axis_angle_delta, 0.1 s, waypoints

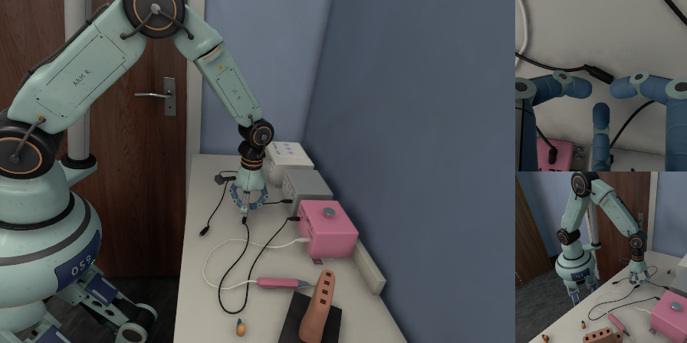R 389 248 40, 0 0 -100, -7 100 0, 21, tips 0 -19 132, 16 9 133, -16 9 132. Base. Camera 499 -450 554, -11 87 -47, 97 19 12

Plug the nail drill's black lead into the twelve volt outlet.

position: 0.1 -0.6 -0.5; rotation: 0.30 0.05 -0.95 1.1; gripper: 1.8; thumb: 0.0 0.2 -0.1; index: -0.2 -0.1 -0.1; middle: 0.2 -0.1 -0.1
base: 0.0 0.0 0.0
